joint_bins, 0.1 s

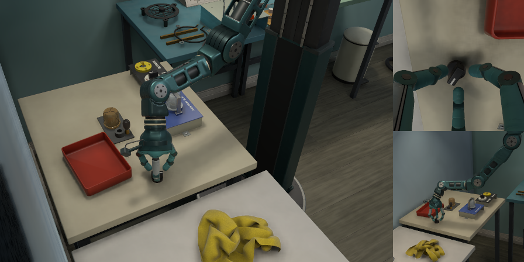R joints 3 32 54 34 -63 120, 598 28 32, 0 0 -100, -67 -74 0, 37, tips 0 -27 152, 23 13 152, -23 13 152. Torso joints 800. Base. Camera 1097 646 896, -54 -51 -67, -71 71 4

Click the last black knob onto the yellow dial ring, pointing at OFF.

128 128 128 128 128 128 63 128 128 128 128 128 128 128 128 128 128 128 128 128
